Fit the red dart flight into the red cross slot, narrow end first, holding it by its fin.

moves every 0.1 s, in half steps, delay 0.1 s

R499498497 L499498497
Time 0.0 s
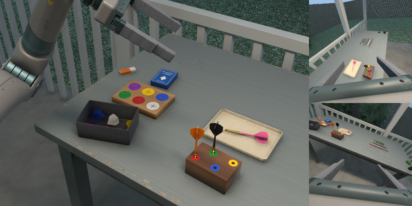C538 R550631277543558569589485458128e488649176 L513598429584553488486499401128e412634449

L507498504
L524502516500500500491
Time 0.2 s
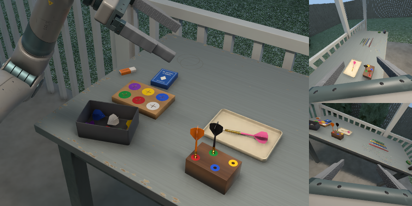C538 R550631277543558569589485458128e488649176 L513598429584553488486499401128e412634449

L534512532494498505500
L538530547485492514490
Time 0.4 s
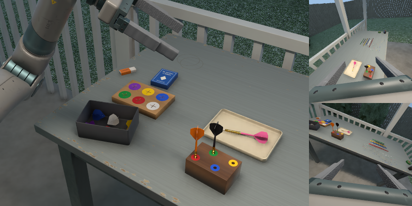C538 R550631277543558569589485458128e488649176 L516598432584553488486498401119e413632449

L526540550471484525500
L510542543462476536491
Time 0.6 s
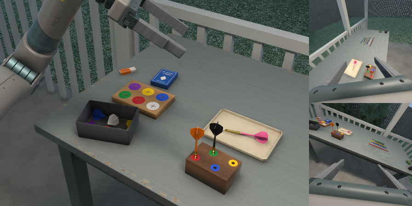C538 R550631277543558569589485458128e489649176 L519602437580558486490490401109e413630450

L494540534455470545500
L485538527455466549490
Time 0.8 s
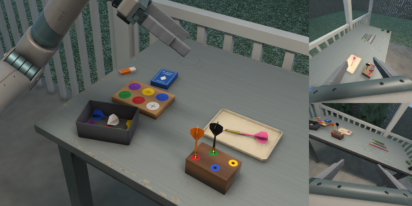C538 R550631277543558569589485458128e489649176 L519606440574566484500476403100e413625451

R497498497 L478540524457462551500
L474544523459460552490
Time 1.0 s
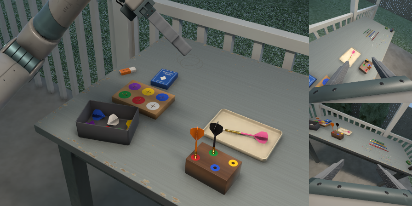C538 R550631277543558569589485458128e488649176 L518610442565574482515464408090e414620452

L469548524463458553500
L466550523467456553491
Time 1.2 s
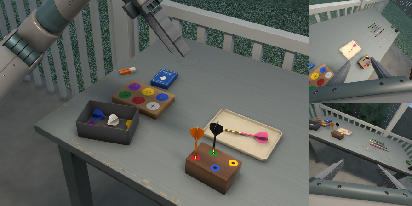C538 R550631277543558569589485458128e488649176 L516614444555581480533457416080e415615453

L462550522471454554500
L458552520473452552490
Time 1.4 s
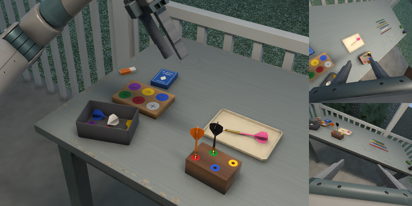C538 R550631277543558569589485458128e488649176 L514618446547586479546456423071e415612453

L456554520477450554500
L454556519481448555490
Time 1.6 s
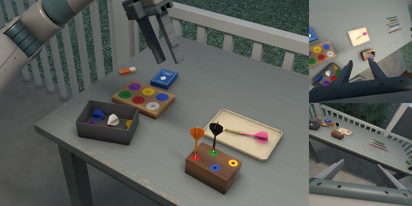C538 R550631277543558569589485458128e488649176 L509624449533592477568460438061e416607453

L452556519485448556500
L450556518489448555490
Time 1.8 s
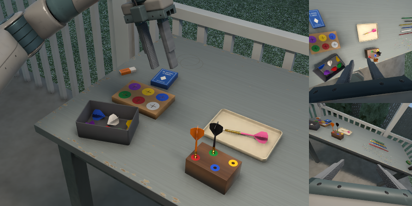C538 R550631277543558569589485458128e488649176 L505629450521595476582470452051e417604453

L449556516494448555500
L449556516497446556491
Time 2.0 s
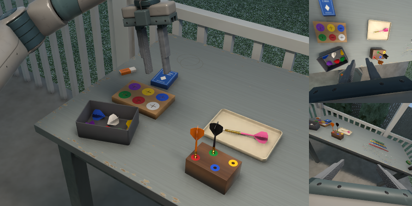C538 R550631277543558569589485458128e488649176 L501634452509597476593483467041e418601453

L450556514502446555500
L450554512504446556490
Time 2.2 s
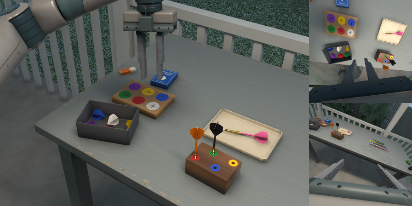C538 R550631277543558569589485458128e488649176 L497639453496597475598500483032e420598453

L453554510508448555500
L453554510512448554493e538456491
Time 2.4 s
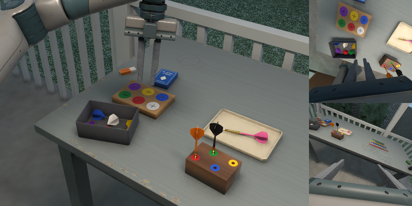C538 R550631277543558569589485458128e488649176 L493644454484595475599517499022e422594452

L455552509517450553500e550456488
L458550506521450555500e558450482
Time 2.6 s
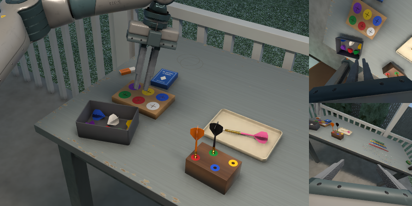C538 R550631277543558569589485458128e488649176 L489649455472593476593532515015e425591452

L461546503525452554500e575432475
L466544502529452555500e591424463
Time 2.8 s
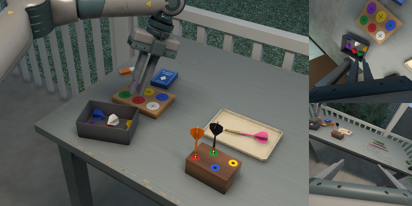C538 R550631277543558569589485458128e489649176 L486654456460588477583546530015e431586450

L468540503532456552500e607424454
L472536502533460548500e612444449
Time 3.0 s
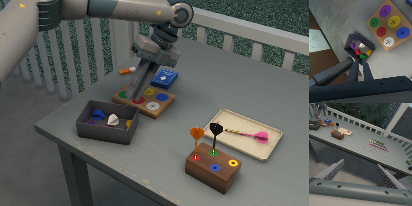C538 R550631277543558569589485458128e488649176 L483658456448583478569556546015e439579446

L479528500531466541500e600470454
L486520498525474533500e583492461
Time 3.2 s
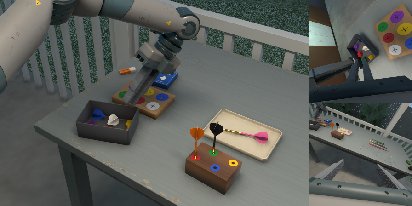C538 R550631277543558569589485458128e488649176 L481661456439577480555559558015e448575442

L490512497517484520500e561496471
L494506498510492509500e535498482
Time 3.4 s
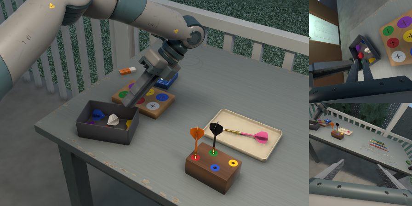C538 R550631277543558569589485458128e488649176 L481663456434573480547560565015e454575440

hold
hold
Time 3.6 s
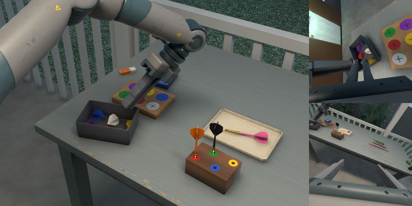C538 R550631277543558569589485458128e489649176 L480663456434572481545559567015e455575439

hold
hold
hold
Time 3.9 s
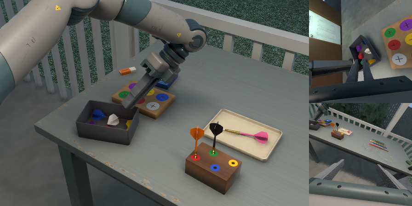C538 R550631277543558569589485458128e489649176 L480663456434573481545559567015e455575439

L497496497
L495494496
L495494496
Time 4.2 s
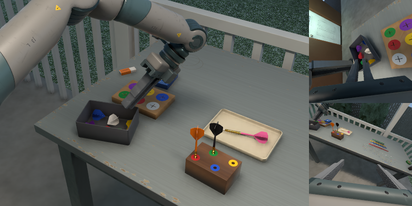C538 R550631277543558569589485458128e489649176 L480663456434573481545559567015e455574439

hold
hold
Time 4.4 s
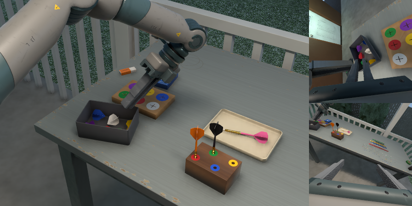C538 R550631277543558569589485458128e489649176 L480663456434573481545559567015e455574439

hold
L489508496499500502495
L477524493497500501500
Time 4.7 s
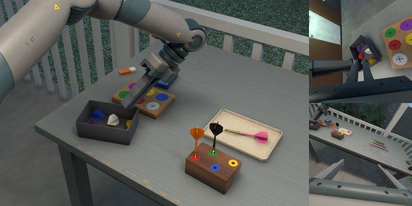C538 R550631277543558569589485458128e489649176 L480663456434572481545559567010e455574439

L461544490497500503500
L454556488495500503500
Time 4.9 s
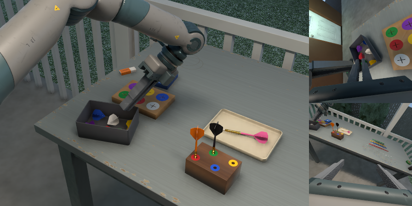C538 R550631277543558569589485458128e489649176 L477666455433572480545560566010e453576440

L448560486
L450556485
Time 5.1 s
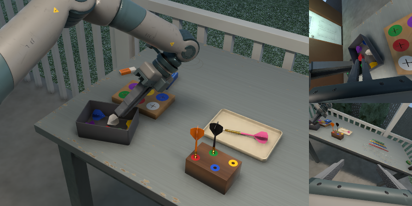C538 R550631277543558569589485458128e489649176 L473672454432571479544562565010e452578441

L458542487
L466530487
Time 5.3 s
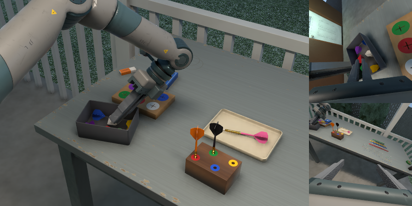C538 R550631277543558569589485458128e489649176 L469677453432570479544562565010e449580443

L478520491500500500500e487514508
L483514493
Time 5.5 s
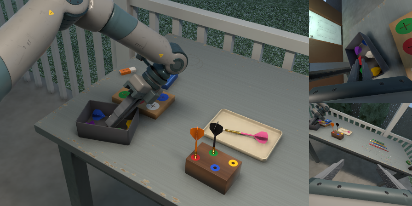C538 R550631277543558569589485458128e488649176 L467679453432571479544562565010e447580444

hold
hold
